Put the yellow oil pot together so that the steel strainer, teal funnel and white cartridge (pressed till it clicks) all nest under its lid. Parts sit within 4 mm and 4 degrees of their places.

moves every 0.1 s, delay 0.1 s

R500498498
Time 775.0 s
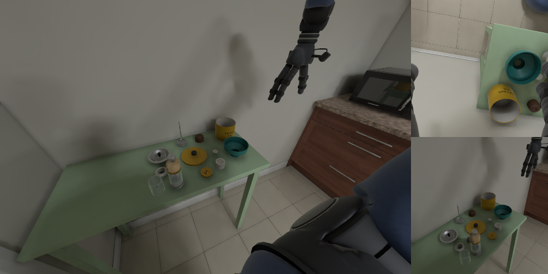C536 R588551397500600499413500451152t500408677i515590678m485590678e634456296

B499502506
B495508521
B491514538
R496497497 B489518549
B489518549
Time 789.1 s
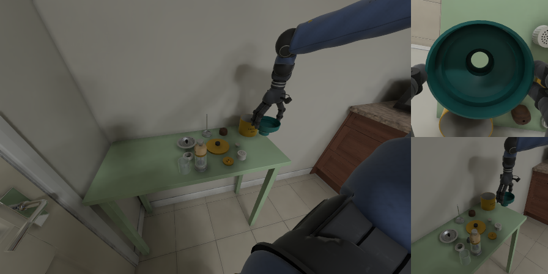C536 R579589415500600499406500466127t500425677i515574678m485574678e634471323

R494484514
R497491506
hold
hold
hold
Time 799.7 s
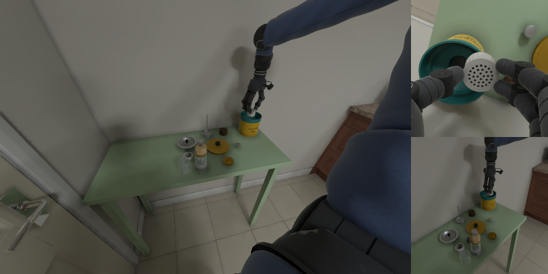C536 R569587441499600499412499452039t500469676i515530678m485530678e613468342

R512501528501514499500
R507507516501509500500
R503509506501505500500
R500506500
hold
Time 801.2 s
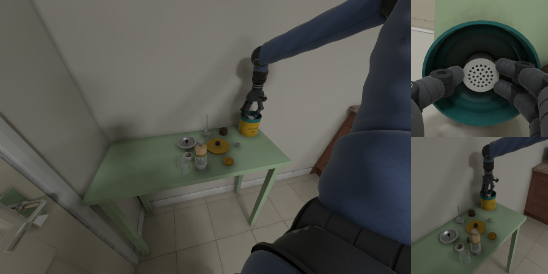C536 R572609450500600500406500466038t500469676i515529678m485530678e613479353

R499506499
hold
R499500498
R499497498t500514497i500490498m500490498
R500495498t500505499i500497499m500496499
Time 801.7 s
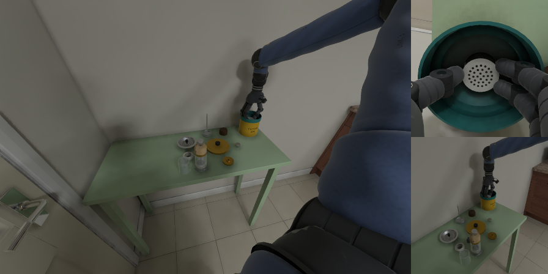C536 R572609450499600500406499466039t500469676i515530678m485530678e614480353

R500493499t500499500i500501500m500501500
R500491499t500498500i500502500m500502500
R500489498t500497500i500503500m500503500
R500489498
R499490498t500504500i500496500m500496500
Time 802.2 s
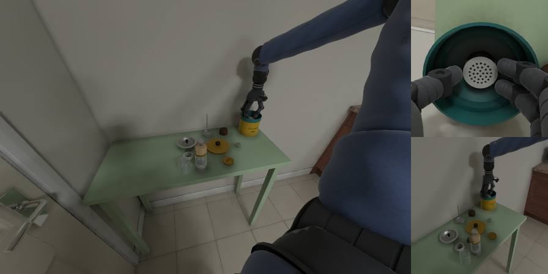C536 R573606450500600500406500466045t500465677i515533678m485533678e613478352

R498493498t500512500i500488500m500488500
Ri500488500
Rt500512500i500488500m500488500
R500498499t500502499i500498499m500498499
Rt500508497i500494498m500494498
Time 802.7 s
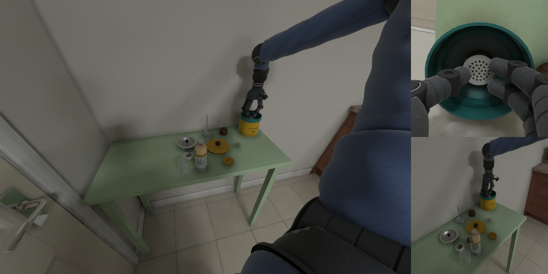C536 R572604450500600500406500466018t500479676i515519678m485520678e613477352

Rt500501500i500499500m500499500
Rt500506499i500495499m500495499
Rt500510497i500492498m500492498
Rt500500501i500499501m500499501
R500497498t500500501i500500501m500500501
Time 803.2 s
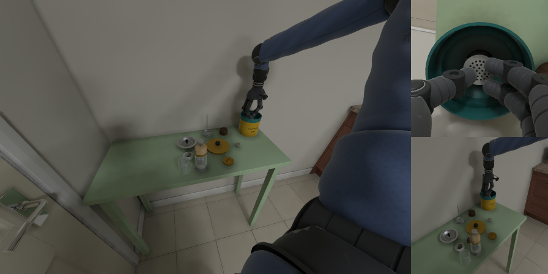C536 R572604450500600500406500466003t500488674i515513676m485514676e613477352

Rt500504499i500496499m500496499
Rt500497502i500501501m500501501
Ri500502501
Rt500495502
R499500499
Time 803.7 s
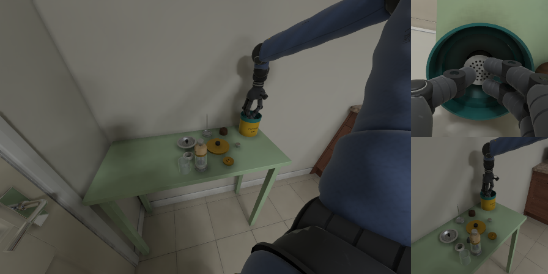C536 R572604450500600500406500466010t500483677i515515678m485516678e613477351

R499502499
R499504499
R499504499
R499504499
R499503498
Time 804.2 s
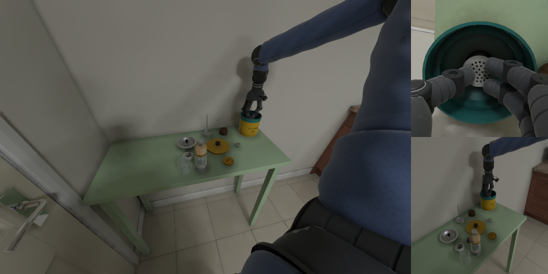C536 R572607450500600500406500466010t500483677i515516678m485516678e613478353

R499504498
R499505498
R499507499
R500508499
R500508499i500503501m500502501
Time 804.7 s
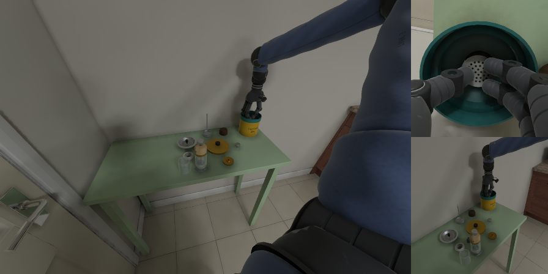C536 R572608451500600500406500466010t500483676i515515678m485515678e613479354

Rm500502501
Ri500502501
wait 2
R500495498m500502501
R499483498t500494501i500507501m500507501
R498468497
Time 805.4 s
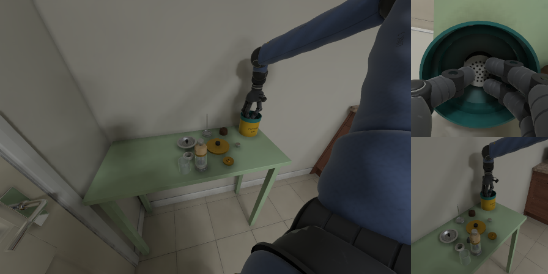C536 R572606450500600500406500466013t500482677i515518678m485518679e612478352

R493458495t500495500i500504500m500504500
R477467490
R459482487
R451496485
R449501485
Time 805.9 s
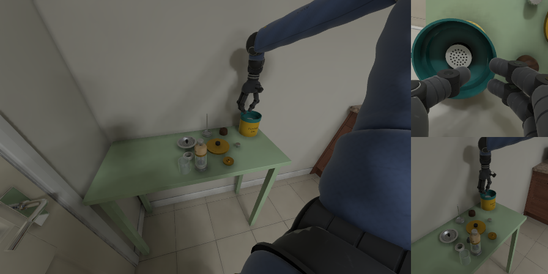C536 R555594445501600500406501466022t500477677i515522679m485522679e607471350

R451504483
R450505482e488507515
R450506483e491514519
R451507484e487512519
R451508484e482509517
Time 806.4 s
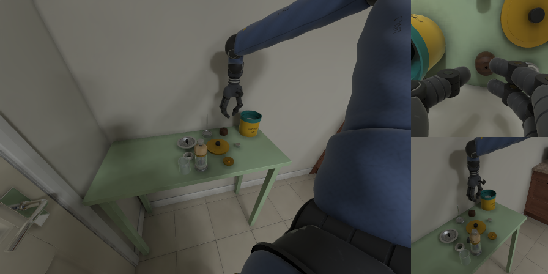C536 R531598438501600501406501466022t500477677i515522679m485522679e599473357

R450509483e485515520
R450510483e484517522
R452510484e483518522
R451511484e481520523
R452512483e476515520
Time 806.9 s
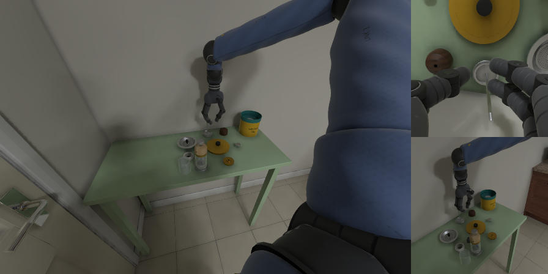C536 R505603430501600501406501466022t500477677i515522679m485522679e588480367

R451513484e474516521
R451513483e474521522
R452515484e471518520
R454516485
R459517486
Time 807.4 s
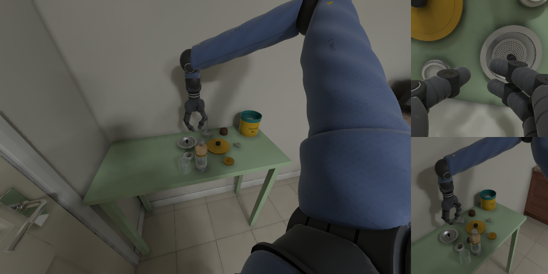C536 R480612422501600501406501466022t500477677i515522679m485522679e571486376

R464518487
R478517492
R490514496
R498508498
R499501498500500501500
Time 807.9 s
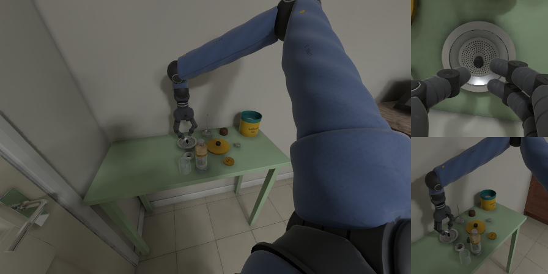C536 R469621418501600501406501466022t500477677i515522679m485522679e562489380

hold
hold
R503505499t500504500i500496500m500496500
R507511498t500503499i500497499m500497499
R506515498t500503500i500496499m500496499
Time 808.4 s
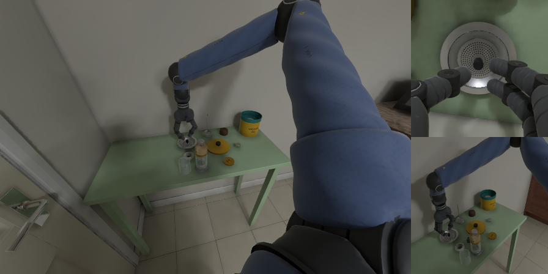C536 R471624418500600501406500466017t500480676i515519678m485519678e564491381

R503514498t500502499m500497499
R501511498t500503499i500497499m500497499
R500507498500500500500t500501500i500499500m500499500e501510505
Rt500502500i500498500m500498500
R500500499t500498501i500501501m500501501
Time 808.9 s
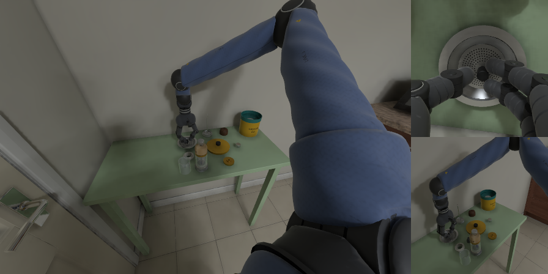C536 R471629418500600500406500466012t500482676i515517678m485516678e564494382

Rt500499501
Rt500503500i500496500m500496500
Rt500504500i500495500m500495500
Rt500505500i500495500m500495500
Rt500504500i500495500m500495500
Rt500504500i500495500m500495500
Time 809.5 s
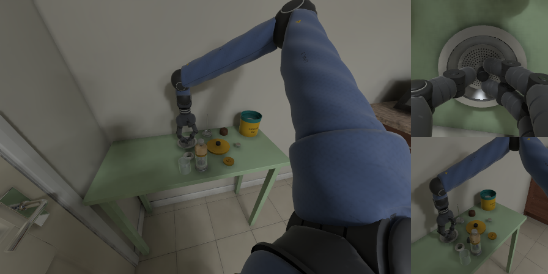C536 R471629418500600500406500466005t500485676i515513678m485513678e564494382

Rt500501499i500499499m500499499
Rt500503498i500498498m500497498
hold
R499496498t500504499i500496499m500496499
R499491498
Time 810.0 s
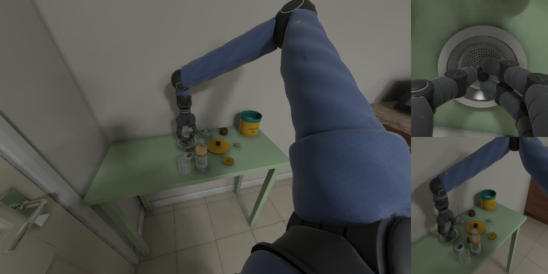C536 R471628418500600500406500466002t500486676i515511678m485511678e564494382

R500484498m500497499
R500478499i500497499
R500480499
hold
R499497499
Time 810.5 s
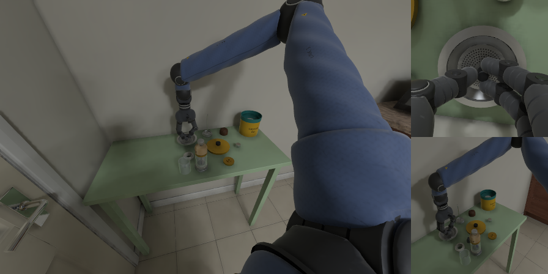C536 R471621418500600500406500466002t500486676i515511678m485511678e565490380

hold
hold
R500487499
R501475499
R504463499
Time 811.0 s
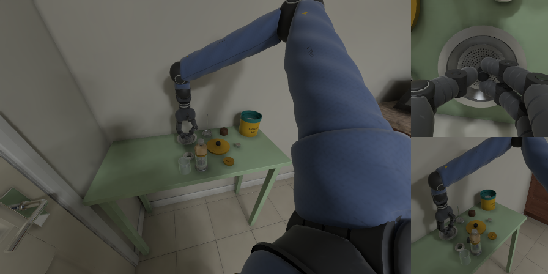C537 R471618418500600500406500466002t500486676i515511678m485511678e566487378

R509456500e512485489
R515452504
R521454506
R528458508
R534462510
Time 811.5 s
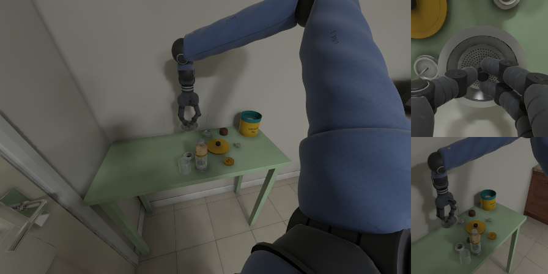C536 R479596421499600500406500466002t500486676i515511678m485511678e576478370

R540469512e527495488
R544476513
R547483514
R548486514
R549491514
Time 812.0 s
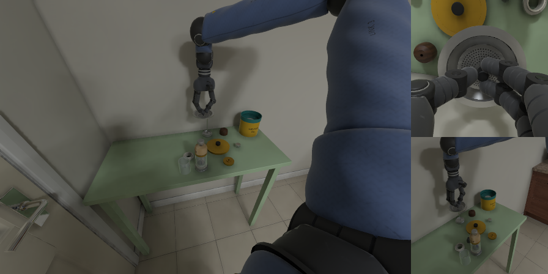C536 R502583428499600500406499466002t500486676i515511678m485511678e592475362

R550495514e523500489
R550498514e519496487
R550499514
R549502514
R549505514e517503492
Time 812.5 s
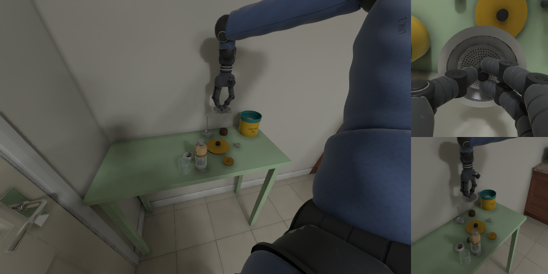C536 R528582436499600500406499466002t500486676i515511678m485511678e605476356

R549507515e512498490
R548507514e513502493
R548508513
R548510514
R544511512
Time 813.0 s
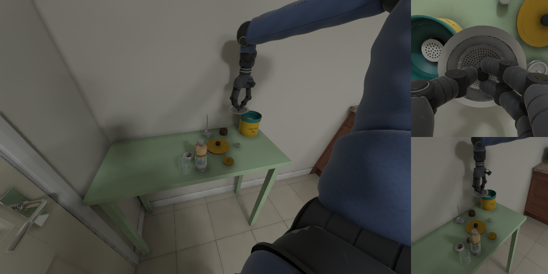C536 R557588445499600499406499466002t500486676i515511678m485511678e614478352

R538510511
R529506508
R519504504
R508501501
hold
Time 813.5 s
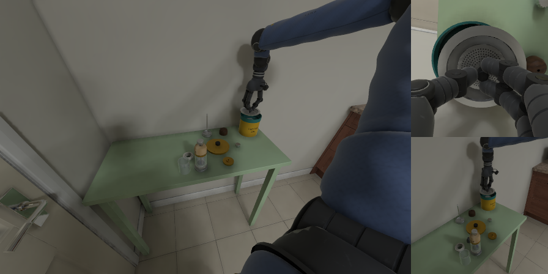C536 R571592449499600499406499466002t500486676i515511678m485511678e618481351

R499497499
hold
R501499499
R504504500
R506510502
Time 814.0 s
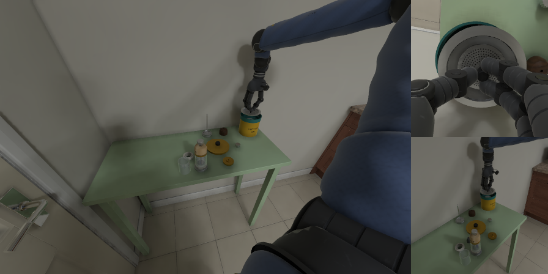C536 R571593450500600500406500466002t500486676i515511678m485511678e618482351

R505516502
R502519500
R500516498
R500510498501500500500
R500506498
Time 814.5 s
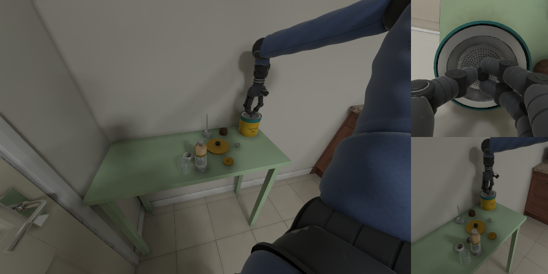C536 R573602450500600500406500466002t500486676i515511678m485511678e620486353

R500505498
R499503498t500500499i500501499m500501499
Rt500494500i500507500m500507500
Rt500490500i500511500m500511500
Ri500511501m500511501
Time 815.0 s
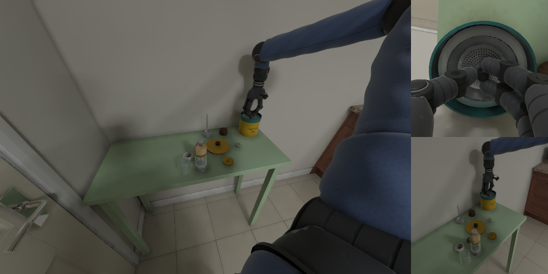C536 R573604450500600500406500466008t500484676i515514678m485514678e620487353

R500498499
Ri500503500m500503500
hold
hold
hold
R500488498
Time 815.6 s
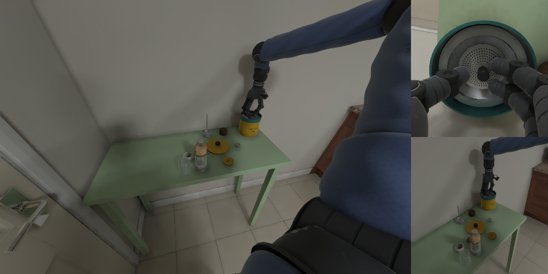C536 R573604451500600500406500466024t500476676i515523678m485522678e620487354

R498477497t500495500i500504500m500504500
R488471490t500493500i500506500m500507500
R477473482m500506500
R466484474
R459495470
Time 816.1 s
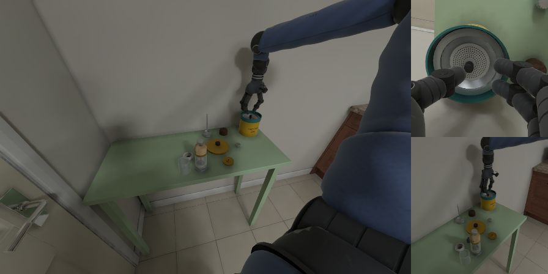C536 R564593444500600501406500466036t500470676i515528678m485529678e619481350

R456504468
R456507468
R457510467
R457512467
R457515468e491507512
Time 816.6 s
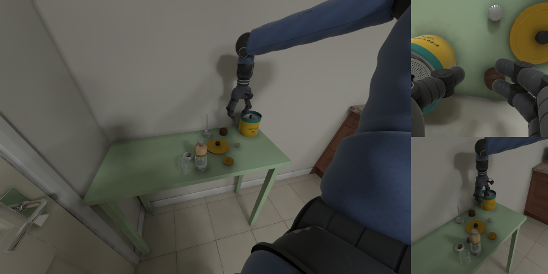C536 R542598428501600501406501466037t500470676i515529678m485529678e615479351

R457518469
R459522470499500501500
R461525471
R468528475
R475530481
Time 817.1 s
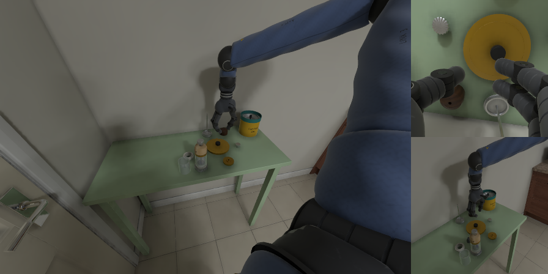C536 R521610413501600501406501466037t500470676i515529678m485529678e607481359

R485527488
R494519495
R499509498
R500502498
hold
